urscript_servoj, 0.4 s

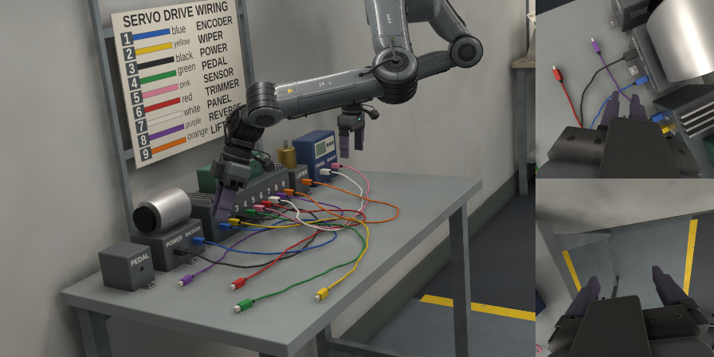R joints -39 4 -7 121 12 -76 13, 221 -238 847, 9 -2 -100, -29 -96 -1, 94. L joints -21 43 24 94 -53 -47 87, 374 602 925, 33 25 -91, 61 -80 0, 22. Torso joints 578. Base. Camera -197 2014 1411, 29 -92 -27, -96 -27 -11
servoj([-0.6787, 0.0698, -0.1144, 2.1082, 0.2059, -1.3314, 0.2287]) # right
rq_move(0) # right
servoj([-0.3656, 0.7515, 0.4203, 1.6426, -0.9334, -0.8280, 1.5102]) # left
rq_move(196) # left
set_torso([0.578])
set_base([0.000, 0.000, 0.0000])

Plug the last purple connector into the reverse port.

servoj([-0.6790, 0.0701, -0.1144, 2.1100, 0.2060, -1.3333, 0.2287]) # right
servoj([-0.1853, 0.7737, 0.3787, 1.4119, -0.8899, -0.9175, 1.6106]) # left
set_base([0.000, 0.000, -0.0001])
